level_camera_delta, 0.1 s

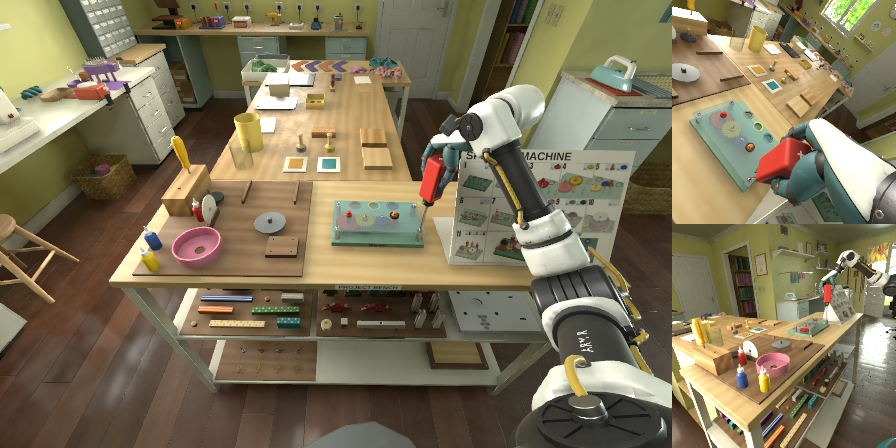R 233 387 572, -7 100 -2, -32 -1 95, 36, tips 11 20 124, 24 69 125, 8 72 125, -10 43 56, -22 42 51. Base. Head -23 42. Camera 617, 0 69 73, 100 0 0

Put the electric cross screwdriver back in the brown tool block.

R501501500500503499485t519537487i497487496m498483494r500500500l500500500 B500500500
